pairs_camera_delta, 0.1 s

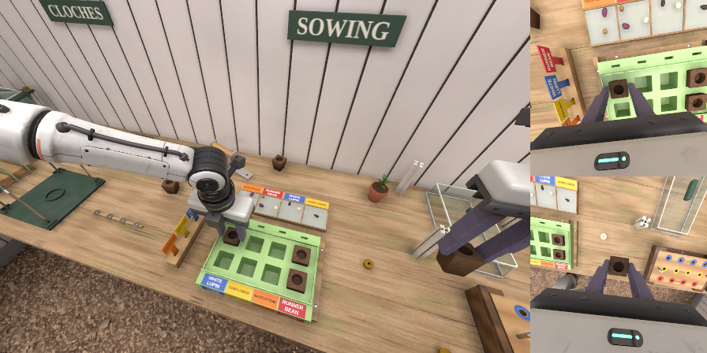R 329 120 342, 0 69 72, 97 18 -18, 43. L -87 149 548, 3 62 78, 96 20 -19, 48. Base. Head 0 46. Camera 561, 0 -69 -72

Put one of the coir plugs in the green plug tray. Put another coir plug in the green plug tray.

R: position x=+0 y=+0 z=+0 grip=-5 | L: position x=+1 y=-4 z=-4 rotation rx=-5.5 ry=-1.1 rz=+1.0 | base forward=+0 left=+0 turn_left=+0.0
